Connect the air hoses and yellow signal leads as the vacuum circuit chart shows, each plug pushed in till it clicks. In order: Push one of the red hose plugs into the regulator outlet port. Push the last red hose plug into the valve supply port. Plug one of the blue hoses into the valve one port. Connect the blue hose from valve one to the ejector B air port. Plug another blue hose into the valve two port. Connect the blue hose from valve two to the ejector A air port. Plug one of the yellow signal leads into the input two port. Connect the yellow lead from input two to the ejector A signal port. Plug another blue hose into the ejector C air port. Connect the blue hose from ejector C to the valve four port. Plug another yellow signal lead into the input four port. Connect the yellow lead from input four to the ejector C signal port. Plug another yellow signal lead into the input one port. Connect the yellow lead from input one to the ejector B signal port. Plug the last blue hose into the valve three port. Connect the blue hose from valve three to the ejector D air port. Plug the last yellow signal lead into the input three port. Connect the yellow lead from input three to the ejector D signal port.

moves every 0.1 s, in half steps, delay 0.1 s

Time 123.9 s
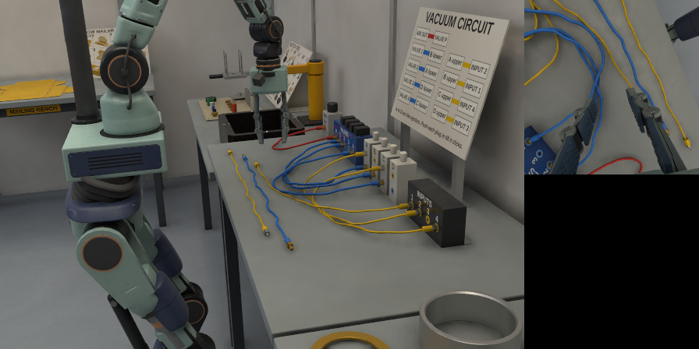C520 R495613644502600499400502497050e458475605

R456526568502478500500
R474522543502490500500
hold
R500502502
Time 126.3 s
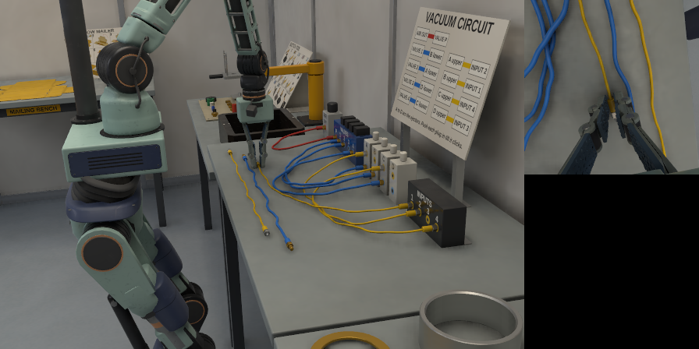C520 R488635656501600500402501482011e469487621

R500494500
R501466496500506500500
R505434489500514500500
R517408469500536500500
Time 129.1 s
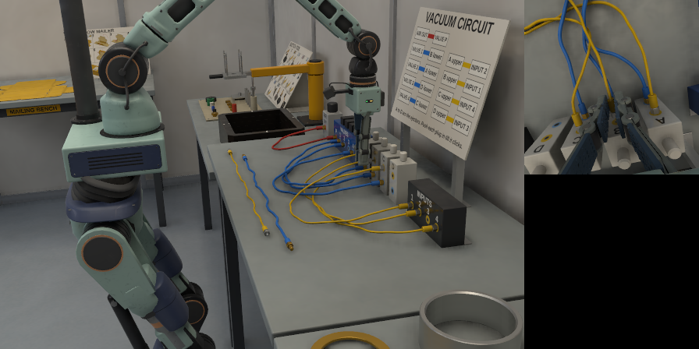C520 R556620610501600500481500598010e487497599

R523496505501500494500
R527494506502500490500
R527494506
hold
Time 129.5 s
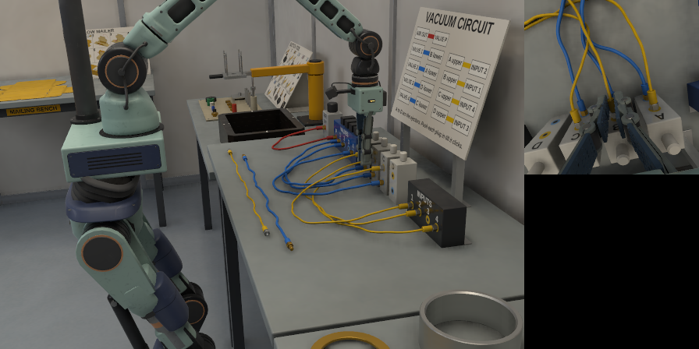C520 R558620610501600500481500598010e487498599

R510496502501500496500
R500498500500500502500
R498498500
hold
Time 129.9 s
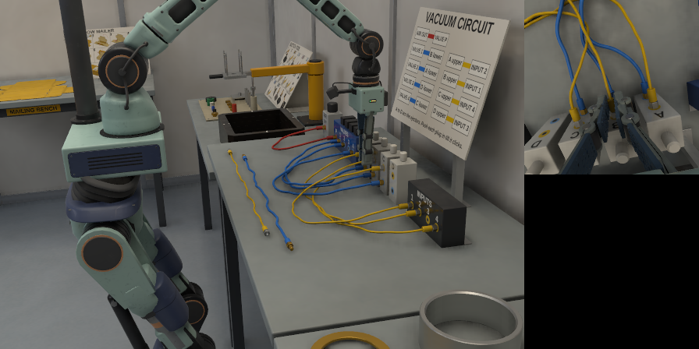C520 R558620610500600500481500598010e488498599

R498500500
hold
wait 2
R498500500500500502512
hold
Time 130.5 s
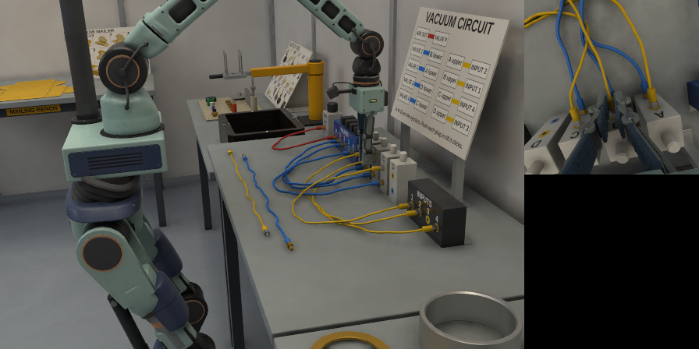C520 R558620610501600500481500598010e488498599

hold
hold
R496484501
R487454503
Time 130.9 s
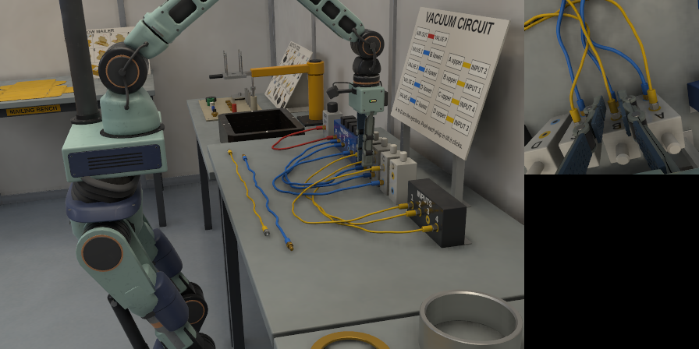C520 R557620610500600500481500598023e487497599

R464438515500488498500
R429444534500470500500
R404460553500456500500
R400480566500448500500
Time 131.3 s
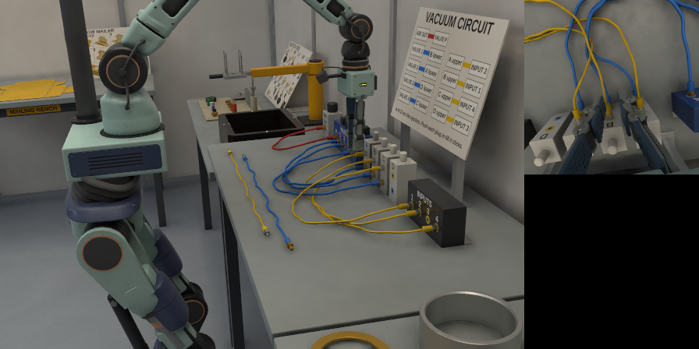C520 R546608615501600500467500594023e475485599

R400494572500442502527
R401500577500442502500
R403504577500442502500
R402508581500440502500
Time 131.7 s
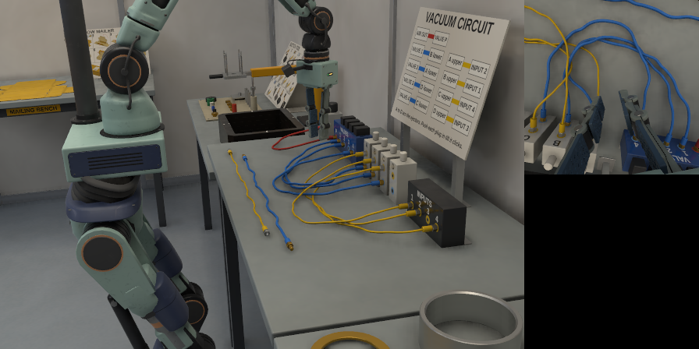C520 R524607631502600500430501572039e464478602

R404510581500442502500
R406512582502442502500
R408514582502442502500
R410516583500442502500
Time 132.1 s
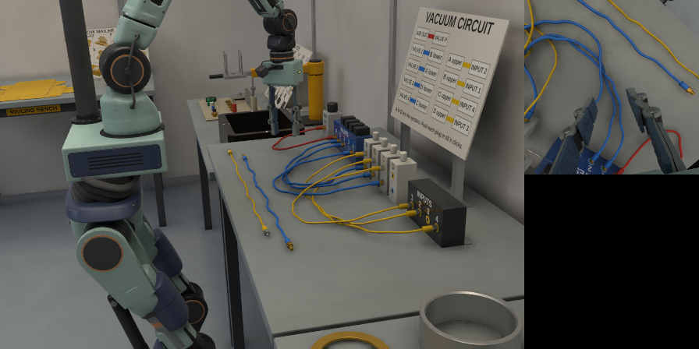C520 R503609649501600500406501535050e458476608

R407518586500442502500
R412522585502444500500
R425526574502452500500
R445532554502468502500
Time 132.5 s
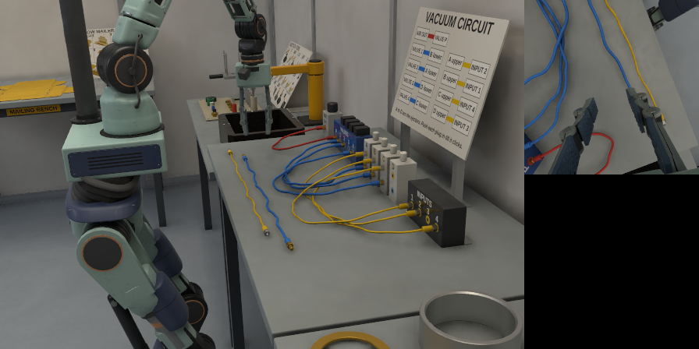C520 R484613667501600500400501492050e457478617

R471524530502486502500
R489512512502496500500
R498502502
hold
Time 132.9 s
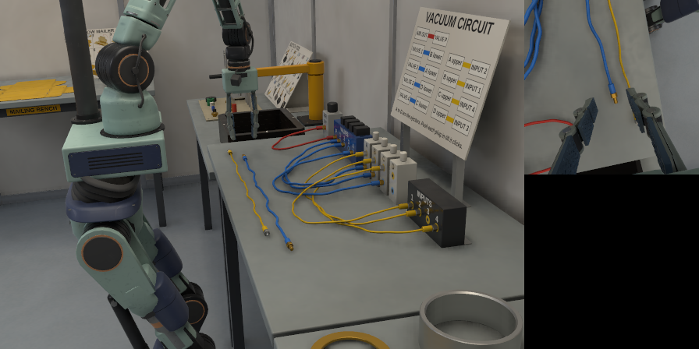C520 R478618673501600500402501481050e458480621

hold
R500512498500500500473
R501528496
R501542496
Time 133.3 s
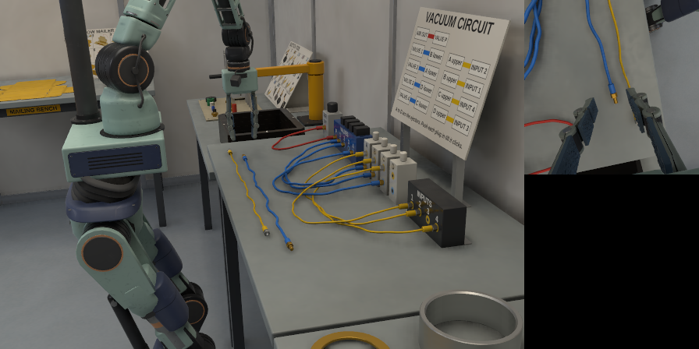C520 R478618673501600501402501481047e458480621

R501546496
R501542496
R498534498
R500530498
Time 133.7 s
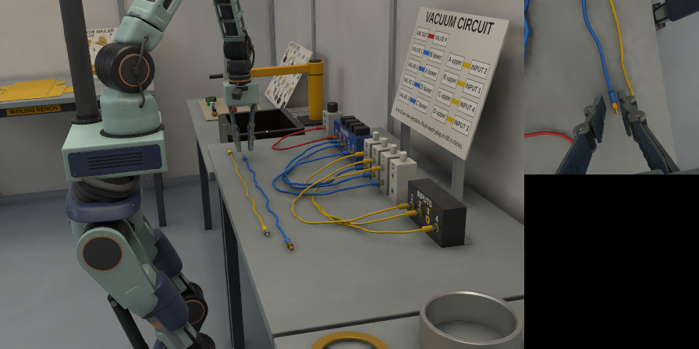C520 R478628672501600500402501481023e462485626

R500530500
R500524500
R500516500
R500508500
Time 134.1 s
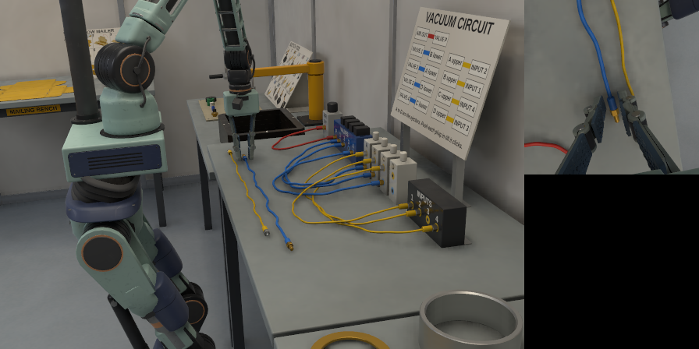C520 R478634672501600501402501481023e464488629

hold
hold
R500502500500500500478
hold
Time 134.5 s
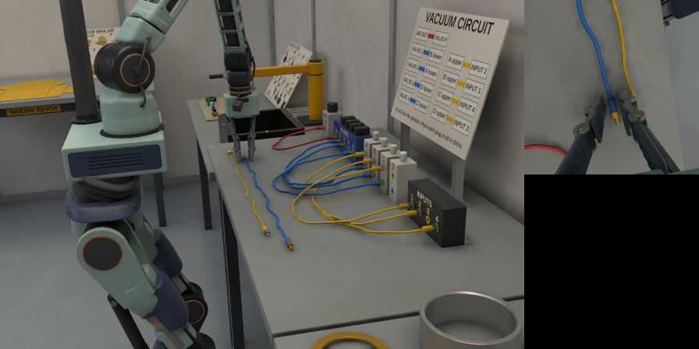C520 R478635672501600501402501481023e464489630

hold
hold
hold
hold
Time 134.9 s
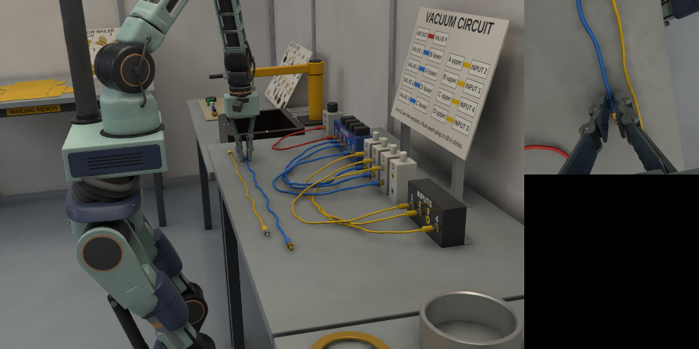C520 R478635672501600501402501481010e464489630

R500482500
R500448498
R510418492500510500500
R526400483500530502500
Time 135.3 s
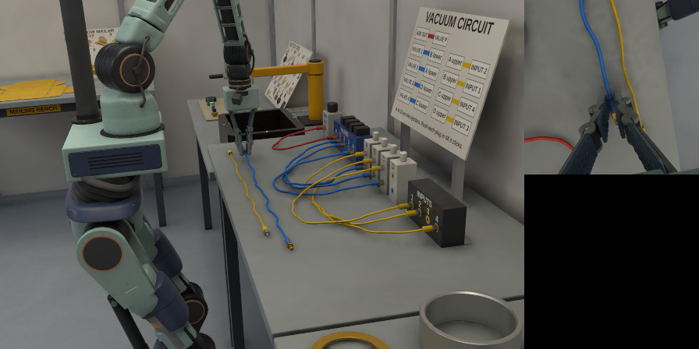C520 R479625671502600501401502484010e460483624

R548406478500550502500
R573426475500566502500
R594456473500576502500
R606480474500578500500
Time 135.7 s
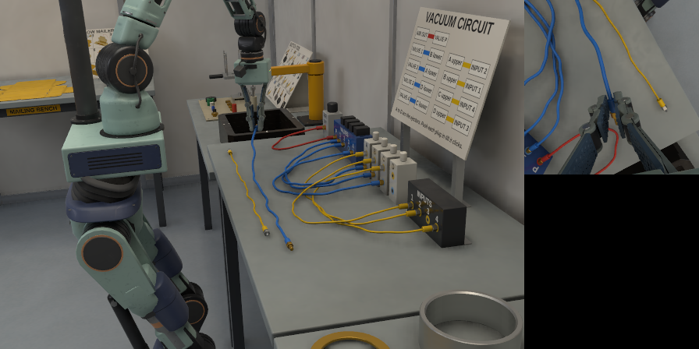C520 R491609666501600501403501523010e456477615

R609504477498576500500
R609518481498576500500
R610532485500578498500
R603544488500576498500
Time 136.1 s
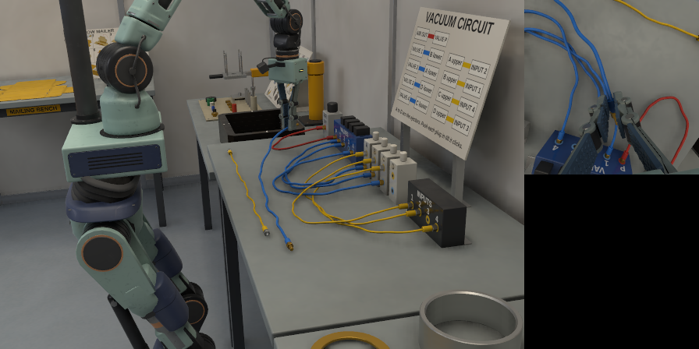C520 R517612661500600500437500578010e467485618

R598554493500570498500
R597568497500564498500
R582564500501546496500
R557544502501522496500
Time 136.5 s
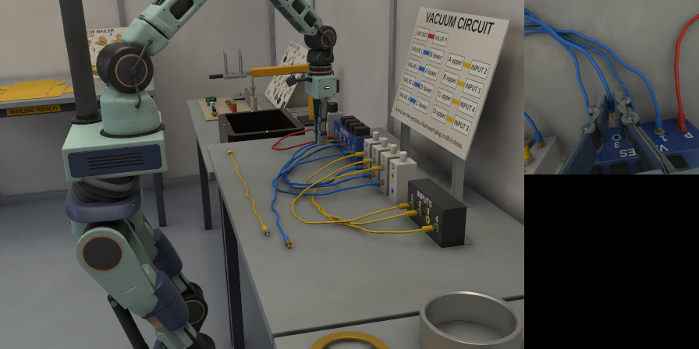C520 R536623660499600500476500597010e477496623

R532522503
R514508503
hold
hold
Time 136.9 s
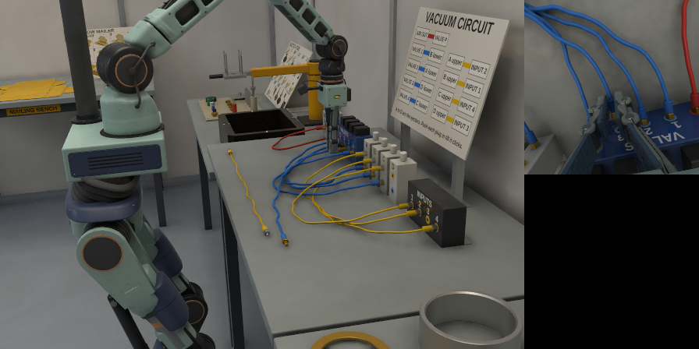C520 R542628661500600501481500598010e483503625

R500500500
R504500501
R510500502
R513500505
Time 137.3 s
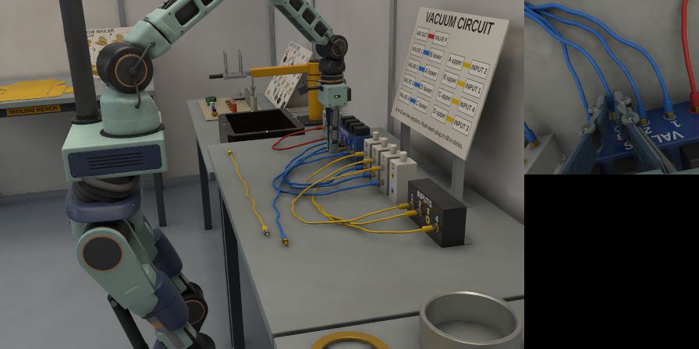C520 R543627661501600501481499598010e483504625

R516500503
R518500504500500498500
R523498505501500496500
R529496506502500492500
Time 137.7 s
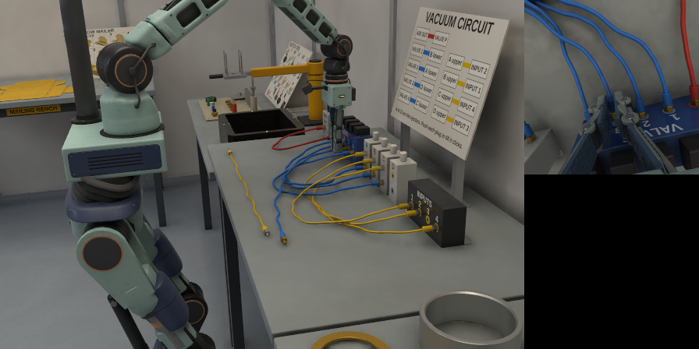C520 R545628662500600500481500598010e484506625

R535494508502500490500
R535492508503500488500
hold
R520494504503500495500
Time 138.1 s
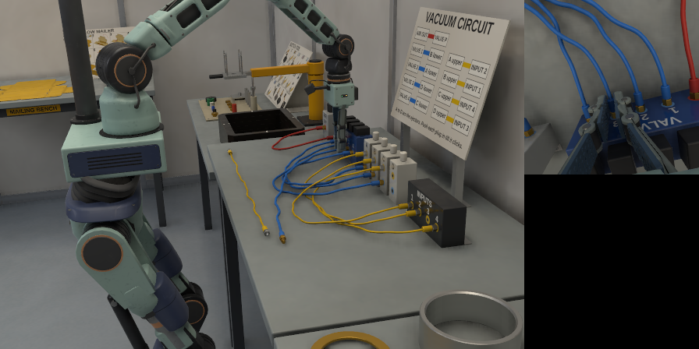C520 R547628662502600500481500598010e485507626

R505498503502500500500
R498500502500500502500
R498500502500500502500
hold
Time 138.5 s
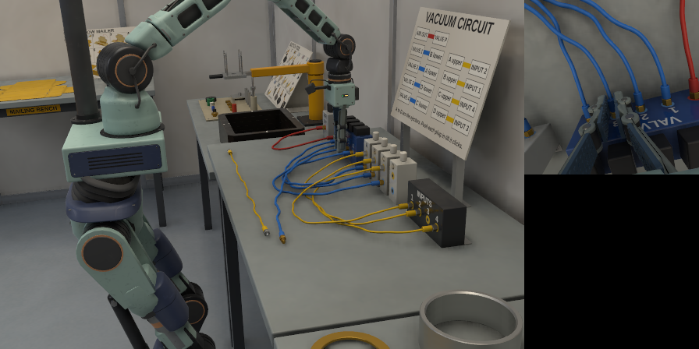C520 R548628662501600500481500598010e485507626

hold
hold
R498500500500500502512
hold
hold
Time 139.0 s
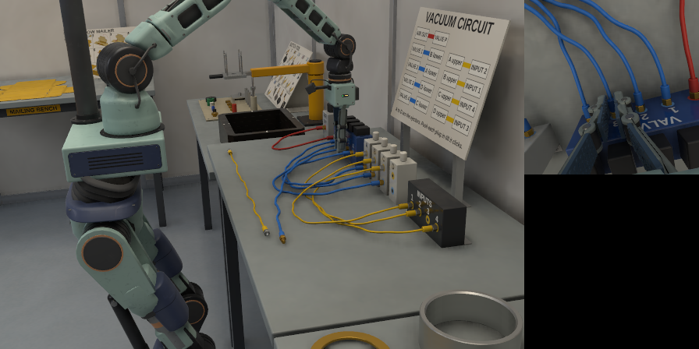C520 R547627662500600500481500598012e485507626

R500500500
R500496500
R495470495
R485440484500502500500
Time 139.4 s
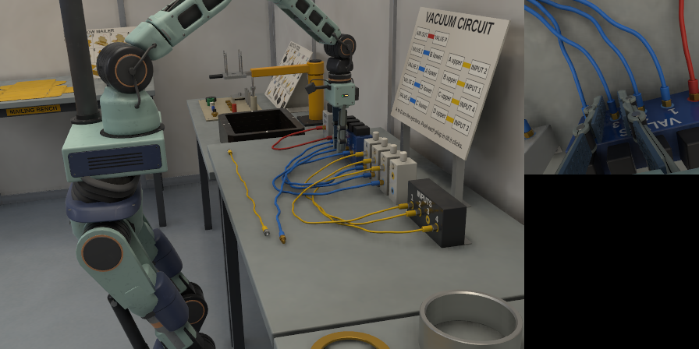C520 R547627662500600500481500598023e485507626

R467428454500512498500
R452434422500526500500
R445452398500538500500
R446470392500546502527
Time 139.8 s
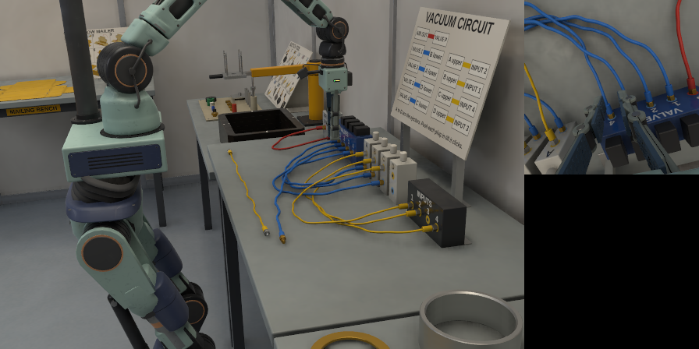C520 R539612650501600501494499600023e474489616

R450482385500550502500
R452488381500550502500
R455494380500550502500
R455496380500552502500
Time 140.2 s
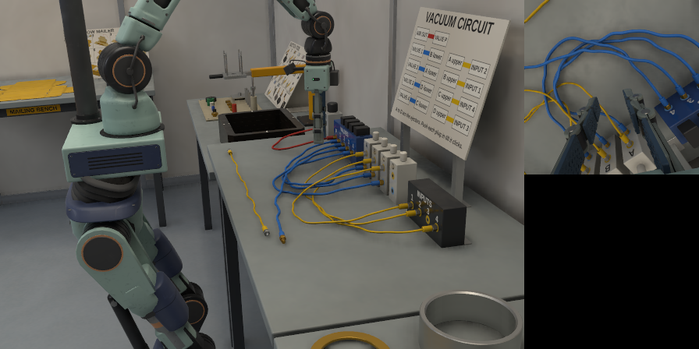C520 R528609624501600501531499595050e464479606

R457500380498552502500
R458502376498550502500
R461502379498550502500
R461504379498550502500
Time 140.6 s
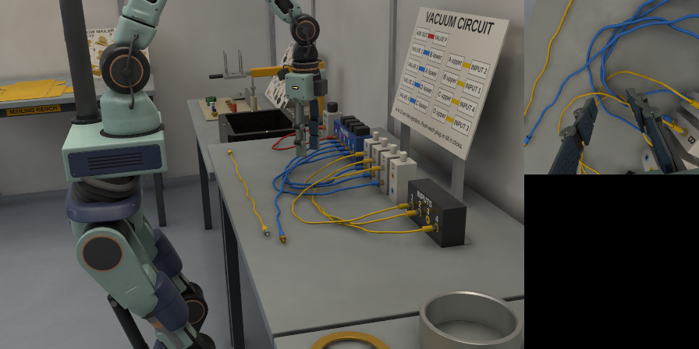C520 R520609601501600501561499579050e460475599

R463506379498550500500
R463508379500548500500
R463510379500550502500
R465514378498550502500
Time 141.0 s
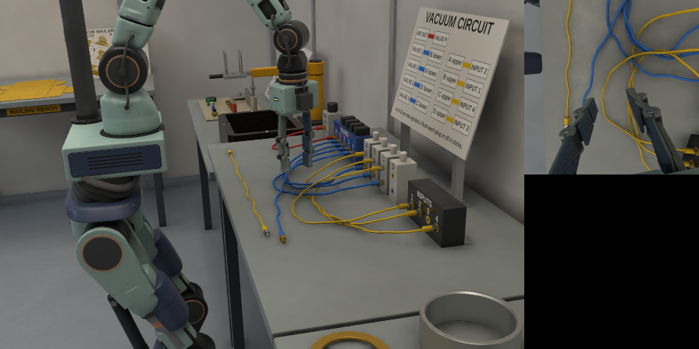C520 R511610570501600501589498546050e458473589

R467518380498550500500
R466522382498548500500
R473524406498532502500
R483524437498516502500
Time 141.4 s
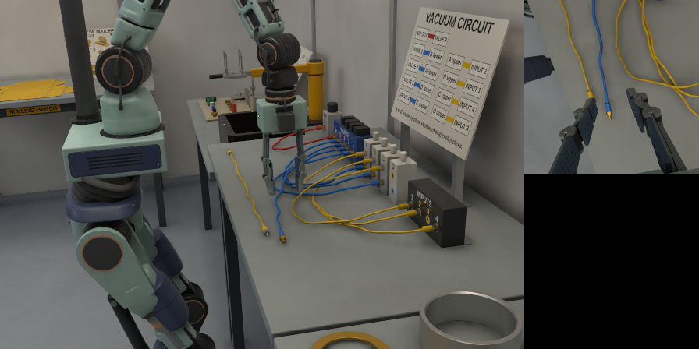C520 R504615545501600500599499512050e463476579

R494516470498506500500
R498506491
hold
hold
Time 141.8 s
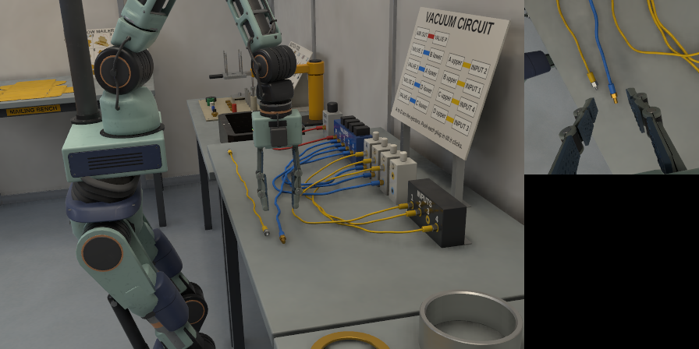C520 R503617539501600500600499508050e465478577

R502512502500500500473
R501528504
R501542504
R501546504
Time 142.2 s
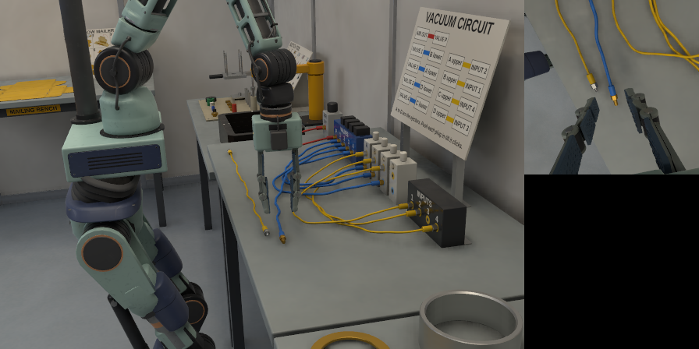C520 R503620539501600500600499508040e467479576

R501542504
R502534502
R500530500
R500530500
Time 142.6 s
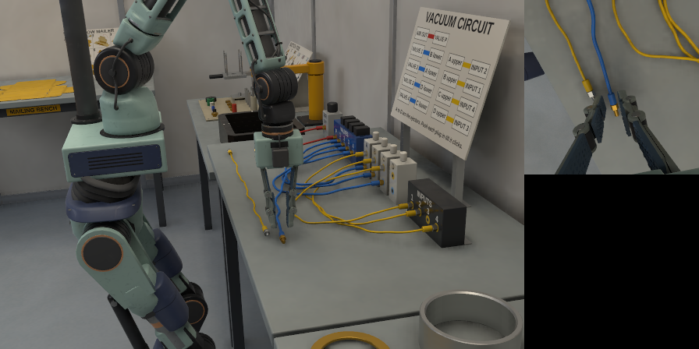C520 R503629540501600500600499508023e472484573

R500524500
R500516500
R500508500
hold
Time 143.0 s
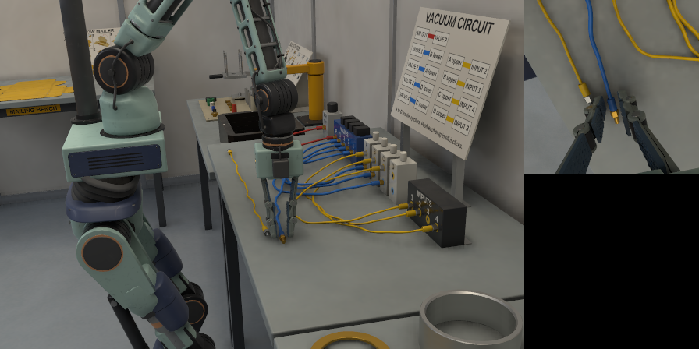C520 R503634540501600500600499508023e475487571

hold
hold
R500500500500498500478
hold
hold
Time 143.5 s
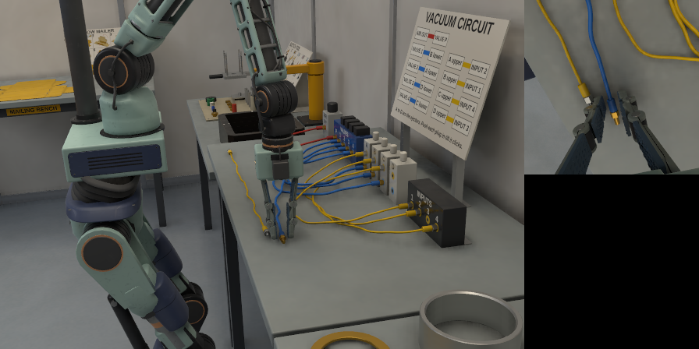C520 R503635540501600500600499508022e475487570

hold
hold
hold
R500482500500498500500
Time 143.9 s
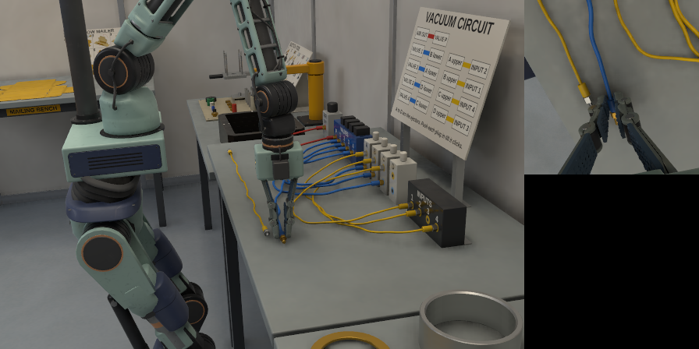C520 R503635540501600500600499509011e475487570

R500452502500490500500
R505422513500472500500
R514402528500448500500
R533404544500430502500
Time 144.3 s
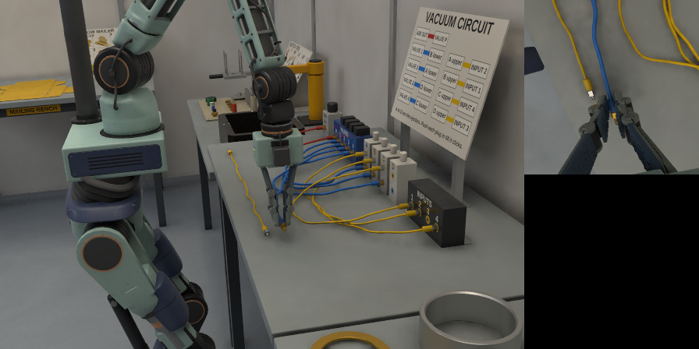C520 R503625541502600500598498518011e469481574

R555424559500424502500
R577454570500424502500
R590480575500424502500
R595504572500426500500
